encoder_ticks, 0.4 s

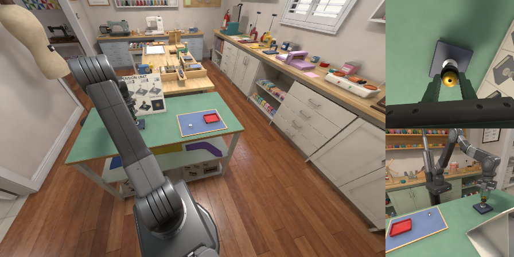R joints -6 53 59 0 69 88, 695 4 107, 0 0 -100, 99 14 0, 34. Torso joints 452. Base. Camera -96 -38 675, 61 -33 -72, -47 -88 0
1977,2652,2714,2046,2827,3053,34,452,0,0,2048

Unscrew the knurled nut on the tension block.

1976,2652,2714,2044,2827,3641,34,452,0,0,2048
